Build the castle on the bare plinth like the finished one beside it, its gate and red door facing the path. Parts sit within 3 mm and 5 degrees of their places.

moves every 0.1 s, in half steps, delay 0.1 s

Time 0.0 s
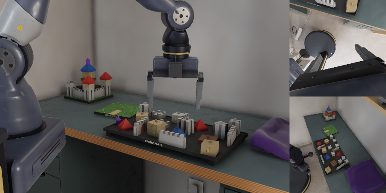C515 R520567469499600500600501490110e460450459

hold
B504498498
B515494493
R501500502 B529489486
B541484481
B549480477
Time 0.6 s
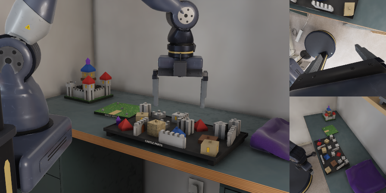C515 R525567474499600500599501488110e463450464

B553477474
B554477474
B549480476
B541484480
B529488486
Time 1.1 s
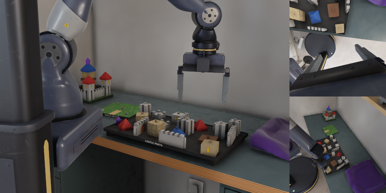C515 R543567490499600500598501479110e480450486

B515493492
hold
hold
hold
R499500503
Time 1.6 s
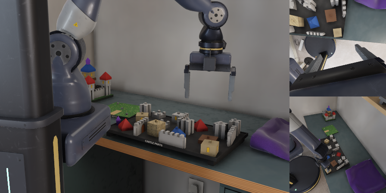C515 R546567492499600500597501477110e485450491

hold
hold
R498500501
R493502515500502500500
R486504529500504500460
R478506549500506500460
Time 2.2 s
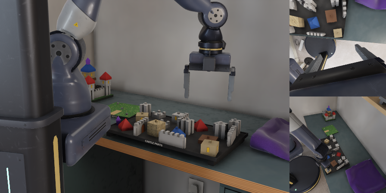C515 R546568494499600500597501476110e485450492

R472508565500508500460
R465510580500510500460
R459512589502510499460
R457512593502510499465
R459512592501512502500
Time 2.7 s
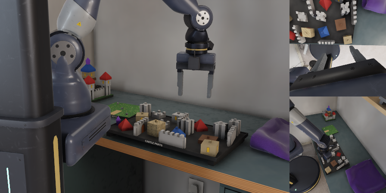C515 R538570512500600500595500469072e482449499

R458512594501512502500
R460512593502512499500
R458512594502512499500
R459512592501512502500
R460512593501510502500
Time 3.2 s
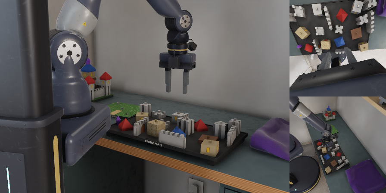C515 R527573537500600500591500458046e479450510

R460512593503510501500
R459514592503512501500
R458512594503512501500
R459512592500512500500
R459512592500512500500
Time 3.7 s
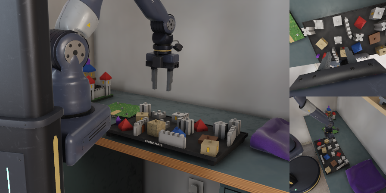C515 R516577562500600500586500449046e477454523

R459516592503512501500
R459520592503510501500
R462532585501510502500
R466542574501510502500
R478548552
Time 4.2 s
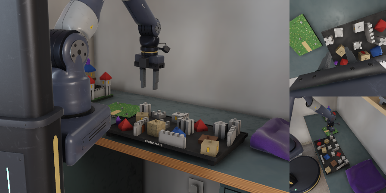C515 R505583587500600500580500440046e475461539

R488546528502502499500
R494540512502502499500
R496534505
R498520501
hold
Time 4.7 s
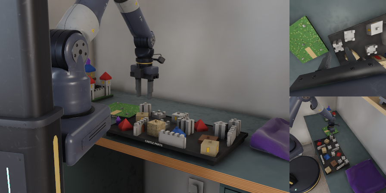C515 R501595595500600500578500437046e476469548

R501498497
hold
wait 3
R499498496
hold
hold
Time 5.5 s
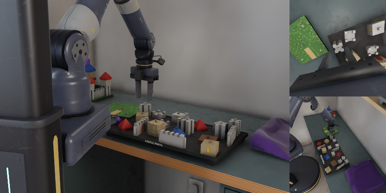C515 R501595595500600500578500437046e476470549

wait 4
R500512500
R499524503498500501500
R499532503
R500532500
R501528497
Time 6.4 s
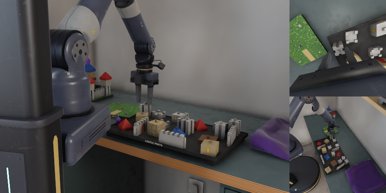C515 R501601595499600499578500437046e477473551

R501520497
R499510498
hold
hold
R502498499500500500460
R502498499500500500460
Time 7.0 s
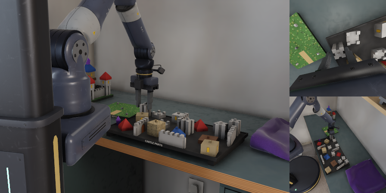C515 R501605595499600500578500437046e478476553

R499500498500500500460
R499500498500500500464
hold
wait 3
R499488498
R499474498
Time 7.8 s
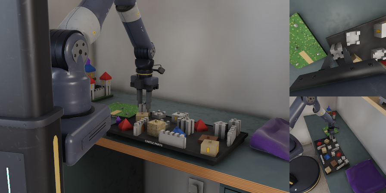C515 R501605595499600500578500437033e479476553

R498452501
R495436506
R488432521500498500500
R479440536500496500500
R467456557500494500500
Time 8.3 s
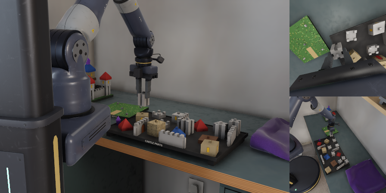C515 R499592598499600500578500438033e475469549

R455470575500492500500
R447486585500492500500
R444496592501492502500
R444500592503490501500
R444500592503490501500
